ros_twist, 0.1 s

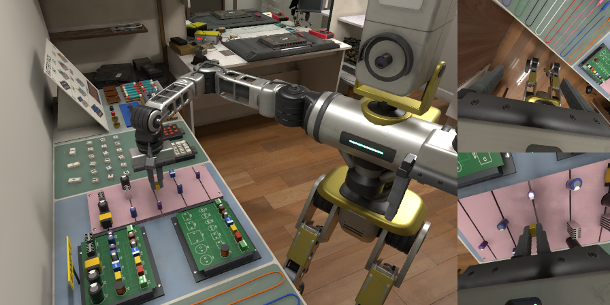R 346 -456 41, 0 0 -100, 91 -42 0, 11. L 361 180 327, 0 0 -100, 0 -100 0, 110. Base. Camera 742 162 639, -62 -54 -57, -66 75 0

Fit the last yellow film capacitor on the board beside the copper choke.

right_twist: {linear: {x: 0.016, y: 0.222, z: 0.017}, angular: {x: 0.00, y: 0.00, z: 0.00}}
right_gripper: {position: 0.000}
left_twist: {linear: {x: 0.000, y: 0.000, z: 0.000}, angular: {x: 0.00, y: 0.00, z: 0.00}}
left_gripper: {position: 0.110}
cmd_vel: {linear: {x: 0.000, y: 0.000}, angular: {z: 0.00}}
